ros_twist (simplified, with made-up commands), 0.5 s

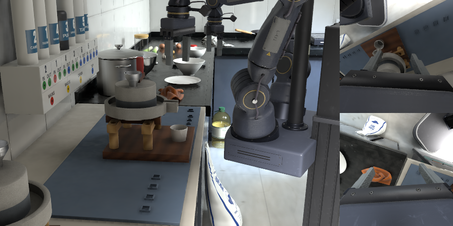R 455 -296 240, 0 0 -100, -77 64 0, 110. L 216 383 332, 1 0 -100, 5 100 1, 72. Base. Camera -461 1444 565, 53 -79 -30, -83 -55 0

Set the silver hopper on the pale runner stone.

right_twist: {linear: {x: -0.001, y: 0.000, z: 0.000}, angular: {x: 0.00, y: 0.00, z: 0.00}}
right_gripper: {position: 0.110}
left_twist: {linear: {x: -0.079, y: 0.003, z: 0.008}, angular: {x: 0.00, y: 0.00, z: 0.00}}
left_gripper: {position: 0.072}
cmd_vel: {linear: {x: 0.000, y: 0.000}, angular: {z: 0.000}}
